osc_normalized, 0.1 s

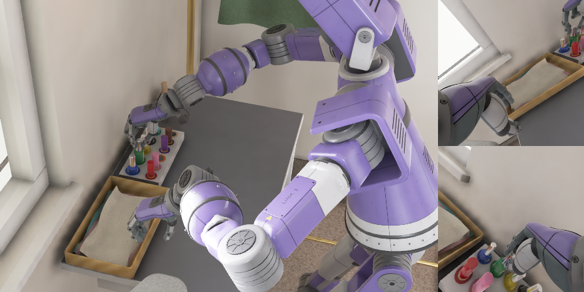R 602 -120 93, 17 3 -99, 96 21 17, 7, tips 15 34 124, 24 55 126, 6 56 125, -10 43 56. L 441 215 118, 1 0 -100, -100 0 -1, 42, tips 15 -18 124, 21 -75 125, 4 -75 125, -12 -76 122. Base. Camera 66 1254 1281, 17 -76 -63, -97 -25 4

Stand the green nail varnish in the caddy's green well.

[0.002, 0.002, -0.014, 0.006, 0.005, 0.000, 1.00, 0.000, 0.000, 0.000, 0.000, 0.000, 0.000, 0.000, 0.000, 0.000, 0.000, 0.000, 0.000, 0.000, 0.000, 0.000, 0.000, 0.000, 0.000, 0.13, 0.000, 0.000, 0.000, 0.000, 0.000, 0.000, 0.000, 0.000, 0.000, 0.000, 0.000, 0.000, 0.000, 0.000, 0.000]
